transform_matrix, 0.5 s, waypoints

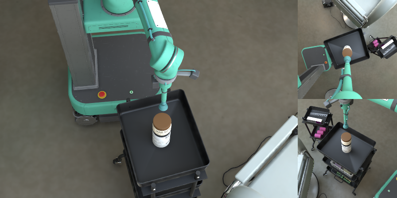R 185 -660 978, 0 0 -100, 0 -100 0, 40. Camera 68 -1337 2291, 5 48 -88, 100 -10 0
matrix: 1.000 -0.003 -0.004 0.185 -0.003 -1.000 -0.001 -0.660 -0.004 0.001 -1.000 0.978; gripper: 0.040

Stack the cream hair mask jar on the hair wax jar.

done
